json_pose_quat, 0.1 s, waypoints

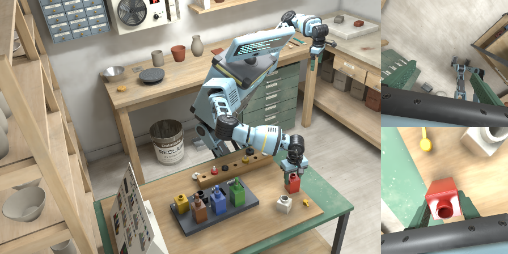R 567 -412 75, 0 0 -100, -61 -79 0, 52. L 367 364 278, 0 0 -100, 0 -100 0, 110. Base. Camera 966 -1540 1238, -54 62 -58, 80 60 -10
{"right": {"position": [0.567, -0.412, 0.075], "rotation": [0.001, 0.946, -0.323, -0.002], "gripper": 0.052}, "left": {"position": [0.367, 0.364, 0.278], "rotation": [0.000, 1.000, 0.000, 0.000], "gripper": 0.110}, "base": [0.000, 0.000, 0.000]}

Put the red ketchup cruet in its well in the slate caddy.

{"right": {"position": [0.556, -0.418, 0.124], "rotation": [0.001, 0.946, -0.324, -0.003], "gripper": 0.042}, "left": {"position": [0.368, 0.364, 0.278]}}
